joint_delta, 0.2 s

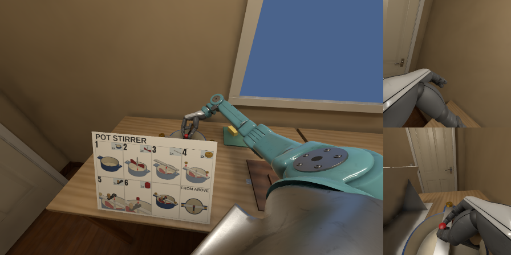R joints 41 44 -12 59 100 -88 -24, 496 -341 107, -33 65 -68, 88 47 3, 6, tips 16 31 124, 16 59 125, 6 45 63. L joints 80 37 -20 103 71 -83 80, 531 160 523, 18 -88 -45, -98 -18 -3, 96, tips 15 12 123, 21 -106 124, 4 -106 125. Torso joints 358. Base. Head -40 40. Camera 116 -55 553, 59 -49 -64, -64 -76 0

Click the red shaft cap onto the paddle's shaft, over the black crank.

R499500500500500500500502t500498500i500501500m500500500
